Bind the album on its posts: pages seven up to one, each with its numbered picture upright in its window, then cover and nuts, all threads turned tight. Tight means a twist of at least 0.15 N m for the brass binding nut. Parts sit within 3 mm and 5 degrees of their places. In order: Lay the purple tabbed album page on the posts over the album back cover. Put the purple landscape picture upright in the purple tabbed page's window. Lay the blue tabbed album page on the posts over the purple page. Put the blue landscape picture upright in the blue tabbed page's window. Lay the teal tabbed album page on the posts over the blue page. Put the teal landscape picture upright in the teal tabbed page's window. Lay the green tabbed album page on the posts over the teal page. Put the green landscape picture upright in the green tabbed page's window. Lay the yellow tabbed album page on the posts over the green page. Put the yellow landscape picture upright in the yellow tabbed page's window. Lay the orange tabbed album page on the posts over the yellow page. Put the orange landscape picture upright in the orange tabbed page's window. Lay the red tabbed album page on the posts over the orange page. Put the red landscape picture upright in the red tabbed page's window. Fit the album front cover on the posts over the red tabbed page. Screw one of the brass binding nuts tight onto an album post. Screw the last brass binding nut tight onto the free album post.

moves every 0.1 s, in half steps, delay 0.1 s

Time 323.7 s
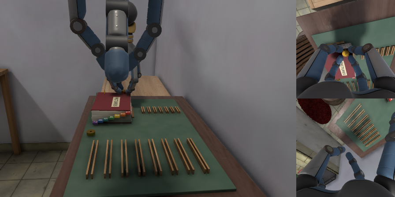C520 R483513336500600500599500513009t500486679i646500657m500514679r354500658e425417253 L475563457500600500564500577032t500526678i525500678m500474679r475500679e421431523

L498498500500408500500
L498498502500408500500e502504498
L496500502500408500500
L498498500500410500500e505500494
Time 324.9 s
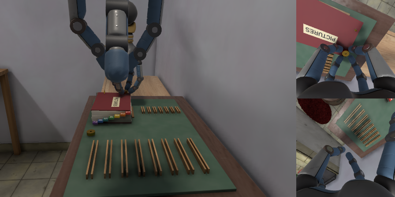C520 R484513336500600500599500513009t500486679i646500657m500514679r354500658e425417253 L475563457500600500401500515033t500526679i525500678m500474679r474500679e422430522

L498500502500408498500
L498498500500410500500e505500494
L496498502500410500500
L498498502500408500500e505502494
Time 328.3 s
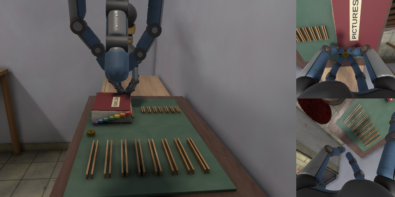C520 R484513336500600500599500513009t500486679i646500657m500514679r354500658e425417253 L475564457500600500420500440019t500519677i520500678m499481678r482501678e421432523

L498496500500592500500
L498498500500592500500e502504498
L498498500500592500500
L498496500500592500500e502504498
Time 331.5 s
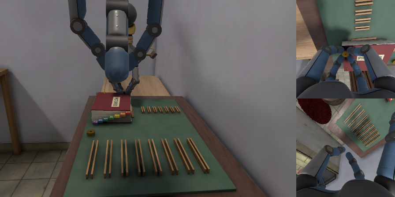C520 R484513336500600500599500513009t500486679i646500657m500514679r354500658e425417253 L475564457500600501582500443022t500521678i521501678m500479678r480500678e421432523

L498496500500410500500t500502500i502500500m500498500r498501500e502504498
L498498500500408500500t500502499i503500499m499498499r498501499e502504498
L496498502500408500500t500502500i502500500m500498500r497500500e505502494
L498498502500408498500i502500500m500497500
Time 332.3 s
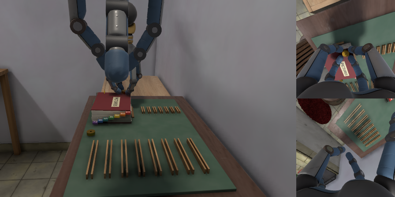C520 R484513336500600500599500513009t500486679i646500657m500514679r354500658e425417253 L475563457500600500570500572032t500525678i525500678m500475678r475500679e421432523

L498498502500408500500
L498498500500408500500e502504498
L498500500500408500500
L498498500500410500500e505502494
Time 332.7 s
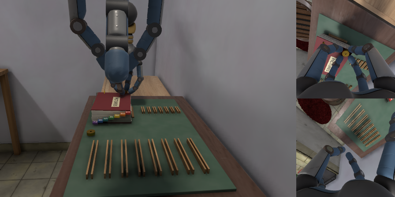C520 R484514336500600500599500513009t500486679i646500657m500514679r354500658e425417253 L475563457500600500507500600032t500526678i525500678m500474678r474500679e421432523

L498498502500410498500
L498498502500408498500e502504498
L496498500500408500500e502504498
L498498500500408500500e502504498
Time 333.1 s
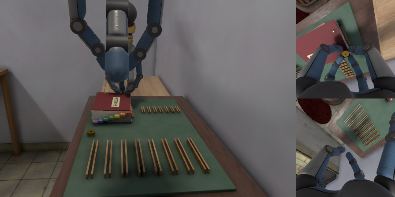C520 R484513336500600500599500513009t500486679i646500657m500514679r354500658e425417253 L475563457500600501441500580032t500526678i525500678m500474678r474500679e421431523

L498500500500408500500e502504498
L498500502500410500500e502502498
L498498502500410500500
L498498500500408498500e502504498
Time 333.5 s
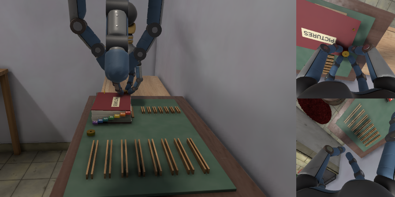C520 R484513336500600500599500513009t500486679i646500657m500514679r354500658e425417253 L475563457500600501403500523032t500526678i525500678m500474678r474500679e421431523

L498500500498408498500e505502494
L498498500498410500500
L498498502500410500500e502504498
L496500502500408500500
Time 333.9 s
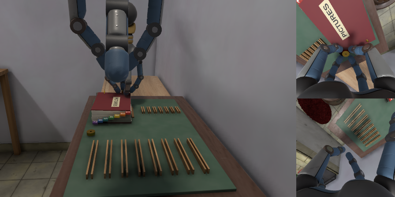C520 R483513336500600500599500513009t500486679i646500657m500514679r354500658e425417253 L475563457500600500411500455032t500526678i525500678m500474678r474500679e422431522

L496498500500408500500e505502494
L498500500500408500500
L498500500500410498500e505502494
L498500502500410498500
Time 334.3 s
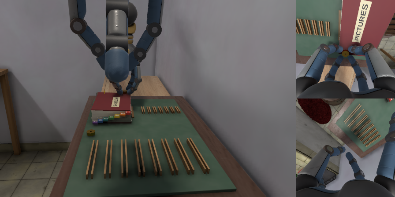C520 R484513336500600500599500513009t500486679i646500657m500514679r354500658e425417253 L475564457500600500462500408032t500526678i525500678m500474678r474500679e422431522

L498500502500412500500e502504498
L496500502500440500500
L498498500500476500500
hold
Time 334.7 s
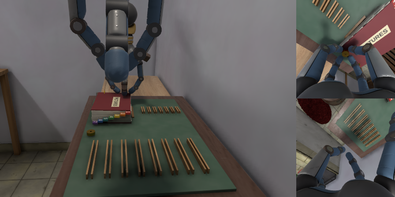C520 R484513336500600500599500513009t500486679i646500657m500514679r354500658e425417253 L475564457500600500513500401032t500526678i525500678m500474678r474500679e422431522

hold
L498500502500492498500t500499500i499500500m500501500r501500500
L498500502500482498500t500496500i496500500m500504500r504500500
L496500502500478500500r505500500
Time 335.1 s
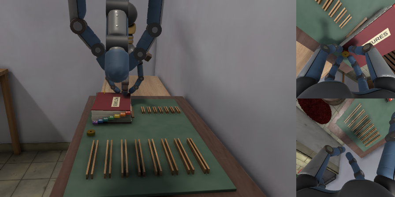C520 R484513336500600500599500513009t500486679i646500657m500514679r354500658e425417253 L475564457500600500519500402031t500525678i525500678m500475679r475500679e422431522

Lt500496500i496500500m500504500r505500500
L498500500500528500500i498500500m500502500r502500500e505500494
L500500500500570500500t500498499i496500498m500504498r504500498
L498500500500588500500t500496498i492500496m500508496r507500496e502504498
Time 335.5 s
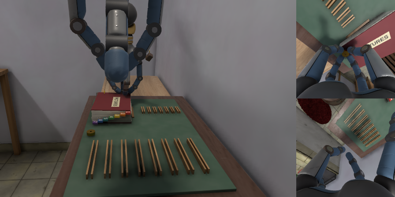C520 R483513336500600500599500513009t500486679i646500657m500514679r354500658e425417253 L475564457500600500510500400023t500521679i521500679m500479679r479500679e422431522

L498500502500592500500t500495497i491500495m500509495r509500495
L498498502500594500500t500495497i491501495m501509495r509499495e502504498
L498498502500594500500
L498498500500592500500e504508496
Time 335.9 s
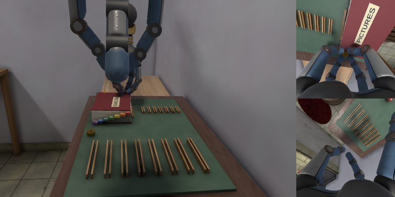C520 R484513336500600500599500513009t500486679i646500657m500514679r354500658e425417253 L475564457500600500442500418019t500519677i519500677m499481677r481501677e422431522

L498498500500592500500
L498498500500592500500e502504498
L498496500500592500500
L498498500500594500500e502504498
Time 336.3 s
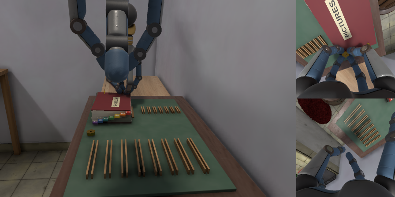C520 R483514336500600500599500513009t500486679i646500657m500514679r354500658e425417253 L475564457500600500403500475019t500519677i519500677m499481677r481501677e422432523

L498498500500594500500
L498496500500592500500e502504498
L498498502500592500500
L498498500500592500500e505502494
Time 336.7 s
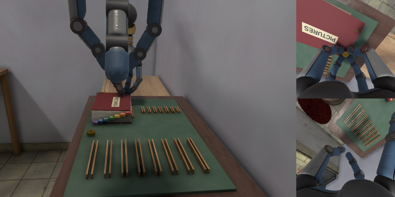C520 R484513336500600500599500513009t500486679i646500657m500514679r354500658e425417253 L475564457500600500410500545019t500519677i519500677m499481677r481501677e421432523

L498496500500592500500
L498498500500594500500e502504498
L498498500500594500500
L496496502500592500500e502506498
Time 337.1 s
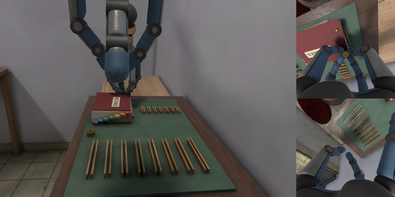C520 R484513336500600500599500513009t500486679i646500657m500514679r354500658e425417253 L475564457500600500462500592019t500519677i519500677m499481677r481501677e422432523

L496498502500592500500
L498498500500592500500e502504498
L498498500500592500500i492502496m503508496r509497495
L498498500500594500500e502502498
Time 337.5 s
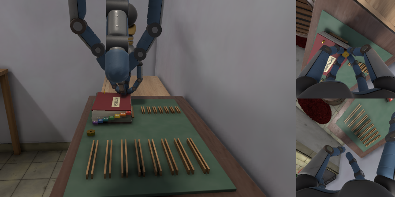C520 R484513336500600500599500513009t500486679i646500657m500514679r354500658e425417253 L475564457500600500530500595019t500519677i519499677m499481677r481502677e421433523

L498498500500594500500
L496498500500594498500e505502494
L496498502500592498500
L498498502500592500500e502504498
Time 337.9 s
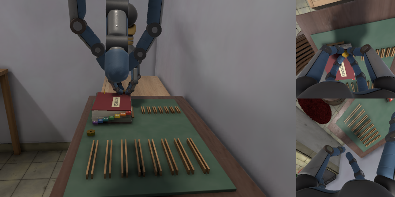C520 R484513336500600500599500513009t500486679i646500657m500514679r354500658e425417253 L475564457500600500585500552019t500519677i519500677m499481677r481501677e421432523

L498496500500594500500i492502496r508496496
L498498500500594500500e502504498
L498498502500592500500t500497499i495503498m503504498r505496498
L496498502500592500500e502504498
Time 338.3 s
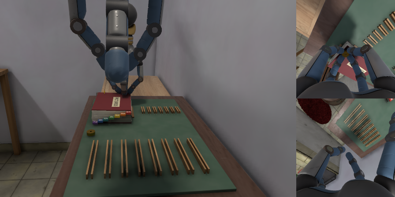C520 R484513336500600500599500513009t500486679i646500657m500514679r354500658e425417253 L475564457500600500599500484020t500520677i519499677m498481677r481502677e421432523

L496498502500592500500i495505497m505504498r505494497
L498498502500562500500t500496497i493506496m504506497r507496496
L498500500500524500500t500495497i492502496m501506497r507500496
Lt500497498i495501497m500504498r505500497
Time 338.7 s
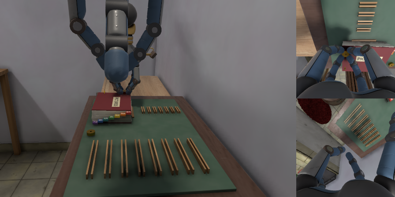C520 R484514336500600500599500513009t500486679i646500657m500514679r354500658e425417253 L475564457500600500576500436020t500520677i520501677m501481677r481499677e421433523

Lt500496498i494501497m500505498r506500497
Lt500497498
L498498502500510500500t500498499i498501499m500502499r502500499e505502494
L498496502500518500500t500501500i501500500m500499500r500499500e505500494
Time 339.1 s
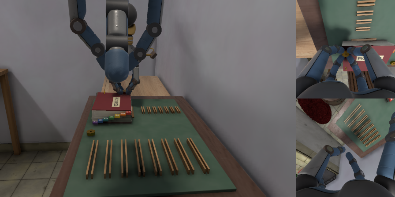C520 R484513336500600500599500513009t500486679i646500657m500514679r354500658e425417253 L475564457500600500574500433020t500520677i520501677m500481677r480500677e421432523

L498496500500484500500t500501500r499499500
L498496500500436500500t500502500i502500500m501498500r499499500e505502494
L498496502500412498500t500502500i502500500m500498500r498500500
L498496502500406498500m500498500e500502500
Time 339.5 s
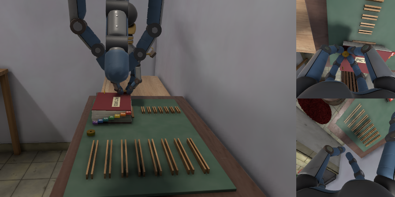C520 R484514336500600500599500513009t500486679i646500657m500514679r354500658e425417253 L475564457500600501593500464025t500522677i522501677m500478677r479499678e421432523

L498496500500406500500e505502494
L498498500500406500500
L498498500500406500500t500501500i501500500m500499500r499500500e502504498
L496500502500406500500t500502501i502500501m500498501r497501501
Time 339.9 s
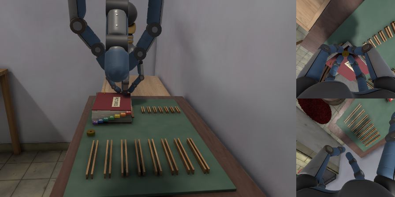C520 R484514336500600500599500513009t500486679i646500657m500514679r354500658e425417253 L475563457500600500594500535027t500523677i523501678m500477677r478499678e421432523

L498498502500406500500t500502501i503500501m500497501e502504498
L498498500500406498500t500502501r497501501e505500494
L498500500500406498500
L496500500500406500500e504508496
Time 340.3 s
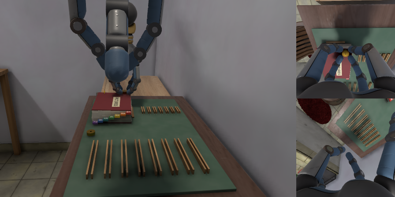C520 R484513336500600500599500513009t500486679i646500657m500514679r354500658e425417253 L475563457500600500547499588032t500525678i526501679m500475678r474500679e421432523

L498500502500406500500e505502494
L498500502500408500500
L498500500500416500500e502506498
L498500500500450500500
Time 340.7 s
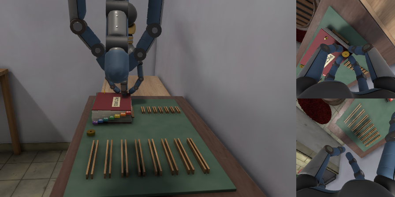C520 R484513336500600500599500513009t500486679i646500657m500514679r354500658e425417253 L475564457500600500480500598032t500526678i526501679m500474678r474500679e422432523

L498500500500484500500
hold
Li501499500
L498498502500498500500t500497500i497499500m500502500r503500500
L498498502500490500500t500496500i496500500m500504500r505500500
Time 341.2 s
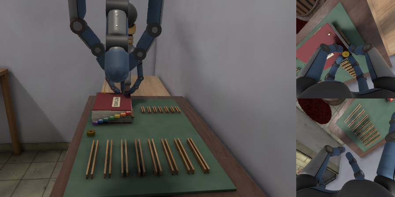C520 R484513336500600500599500513009t500486679i646500657m500514679r354500658e425417253 L475564457500600500473499596032t500526679i526500679m500474678r474500679e422432522

L498500502500482498500t500496500i496500500
L498500502500478498500t500496500i495500500m500504500r505500500e502502498
L496500502500488500500t500499500i499500500m500501500r501500500
L498500500500532500500t500497498i495500497m500505497r506500497
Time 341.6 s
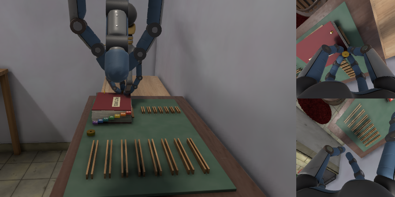C520 R483513336500600500599500513009t500486679i646500657m500514679r354500658e425417253 L475564457500600501461500592023t500521679i521500679m500478679r479500679e422431522

L498500500500574500500t500494497i491500495m500509495r510500495e502504498
L498500500500590500500t500493497i490500495m500510495r511500494
L496498500500592500500t500494497r510499495e502506498
L496498500500592500500i492503496r509496495e502504498
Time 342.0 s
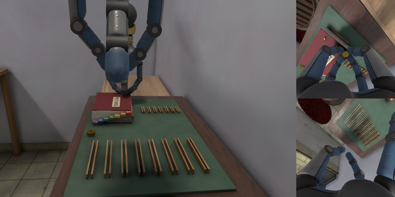C520 R484514336500600500599500513009t500486679i646500657m500514679r354500658e425417253 L475564457500600500513499599019t500519678i519497677m498481677r481503678e422432523

L498498500500594500500i492506496m506508496r509493495
L496498502500594500500i492510496m508508496r508491495e502506498
L496498504500592500500i491512496m509507497r508492496
L498498502500592500500m505507497r509495496e505502494
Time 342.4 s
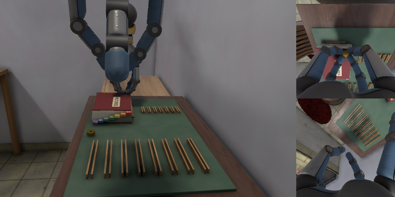C520 R484513336500600500599500513009t500486679i646500657m500514679r354500658e425417253 L475564457500600500574500567019t500520678i519499677m499481677r481501677e421432523

L498500500500594500500
L496500502500594500500i490503494m507508495r509494495e502508498
L496500502500592500500i490499495m506509495r507499496
L498498502500588500500i491499495m502508496r508499496e502506498
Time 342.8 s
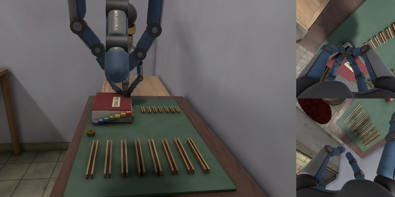C520 R484514336500600500599500513009t500486679i646500657m500514679r354500658e425417253 L475564457500600500600500503019t500519678i519502678m501481677r481499678e421432523

L498498502500558500500
L496500500500522500500i491505495r509494495
hold
Li490507495m506509496r508491496
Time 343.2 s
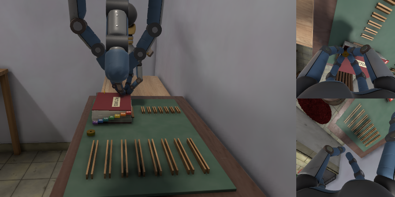C520 R484513336500600500599500513009t500486679i646500657m500514679r354500658e425417253 L475564457500600500595500469020t500520678i520498678m499480678r481503677e421432523

L498498502500502500500t500495497i492504496m504507496r506496497
L498498502500512500500t500498499i497502499m502503499r502498499
L498498502500516500500t500500499i500499500m500499500r500503500
L498496502500480500500t500501500i501500500m500498500r499502500e505500494
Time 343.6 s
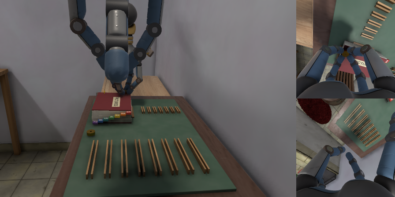C520 R483513336500600500599500513009t500486679i646500657m500514679r354500658e425417253 L474564457500600500593500464021t500521678i521498678m499480678r480501678e421432523

L498496502500434500500t500501500i502500500m500498500
L498496502500410498500t500502500i502500500m500497500r498501500e505502494
L498498500500404498500i503500500r498500499
L498498500500404500500e502504498
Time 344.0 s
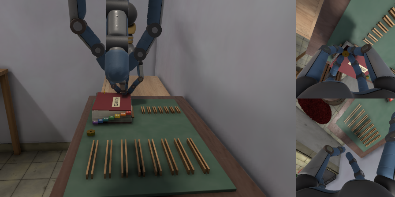C520 R484513336500600500599500513009t500486679i646500657m500514679r354500658e425417253 L475564457500600500599500513026t500523678i523498678m499477678r478503678e421432523

L498498502500404500500t500502500i502501500m500498500r498499500
L498498502500406500500r497498501e505502494
L498500500500406500500i501501500m501498500
L498500500500404500500t500501501m501499501r498498501e505502494
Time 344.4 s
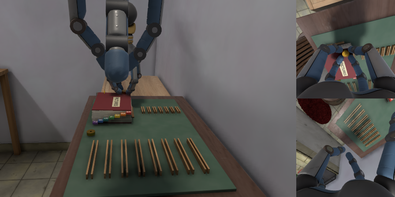C520 R484513336500600500599500513009t500486679i646500657m500514679r354500658e425417253 L475563457500600500565500576031t500525678i525499678m499475678r476502678e421431523

L498502500500408500500m501499501
L498500500500442498500i501501501
L496500500500480500500r499500500
L498498502
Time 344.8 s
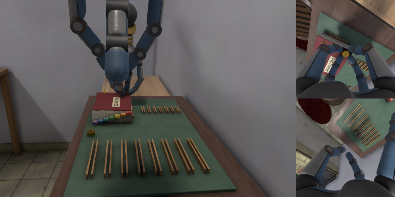C520 R484513336500600500599500513009t500486679i646500657m500514679r354500658e425417253 L475564457500600500517500599032t500526679i526500679m500474679r475500679e422432523

hold
hold
hold
L498500502500494498500t500497499i497500499m500502500r501500500
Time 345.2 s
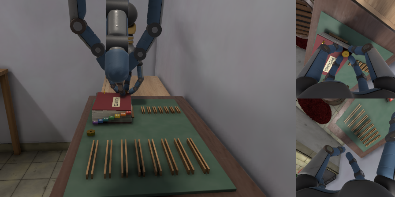C520 R484513336500600500599500513009t500486679i646500657m500514679r354500658e425417253 L475564457499600500517500599033t500526679i526500679m500474679r474500679e422432523

L498500502500488498500t500491499i491500499m500508500r507500500
L498500502500488500500t500494500i494500500m500506500r506500500
L498500500500492500500t500494498i491500496m500509496r509500496
L498502500500496500500t500488492i481500488m500519488r519500489
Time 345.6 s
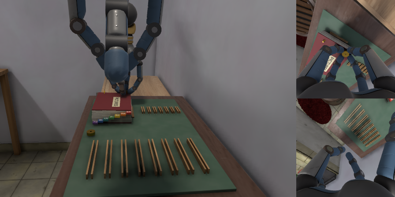C520 R483513336500600500599500513009t500486679i646500657m500514679r354500658e425417253 L475564457500600500509500600021t500520679i520500679m500479679r479500678e421432523

Lt500480486i470500479m500530479r528500480
L498500502500508500500t500479487i470500480m500530480r529500481e505500494
L498498502500520500500r528499482e505500494
L498498502500526500500m501529481r527499482
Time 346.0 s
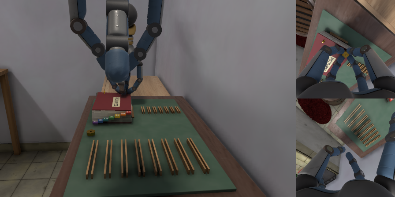C520 R484513336500600500599500513009t500486679i646500657m500514679r354500658e425417253 L475564457500600500515500599018t500518677i518499677m498481677r481501677e422432522

L498498500500526500500i472502481
L500498500500516498500t500480487i472503481m504529480r528497481
hold
Li472505482m506529481r528495482
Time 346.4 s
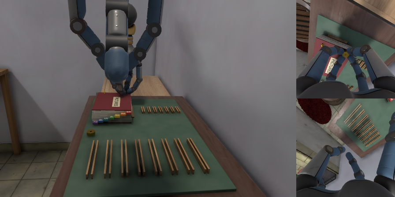C520 R483513336500600500599500513009t500486679i646500657m500514679r354500658e425417253 L474564457500600500526500596018t500518677i518497677m497481677r481503677e422432523

hold
L500498500500504500500i472506482r528494482
L500498500500512500500
L498498500500520500500i472507481m507529481r528493482
L498498500500516500500
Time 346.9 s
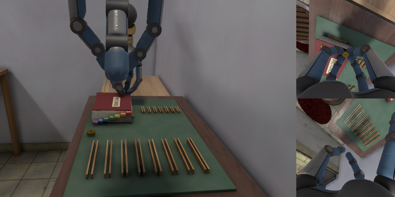C520 R484513336500600500599500513009t500486679i646500657m500514679r354500658e425417253 L475564457500600501533500594018t500518677i518497677m496481677r481503677e422432523

Li472508481m509529481
Li472509481r528491482
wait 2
L498498500500512500500i472509480m510529480r528490481e505500494
L498498500500522500500
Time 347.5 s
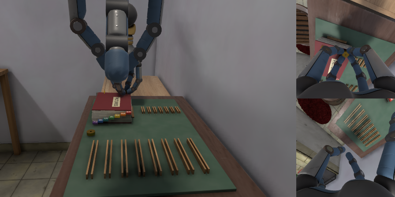C520 R484513336500600500599500513009t500486679i646500657m500514679r354500658e425417253 L475564457500600500536500593018t500518677i518498677m497481677r481503677e422432523

L498498500500516500500i471510480m511529480r528489481
hold
Lt499480487i471505480r526488482
Lt499481488i471498481r525489483
